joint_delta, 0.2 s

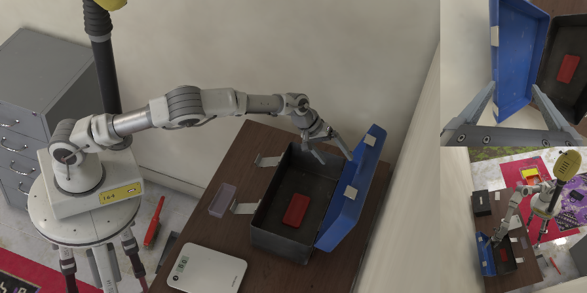R joints -59 57 36 68 -66 40 -20, 224 725 344, 31 50 -81, -58 -58 -57, 80. Torso joints 414. Camera 1187 -39 1693, -62 25 -74, 37 93 1

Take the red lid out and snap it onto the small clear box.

R518545541483564534438500
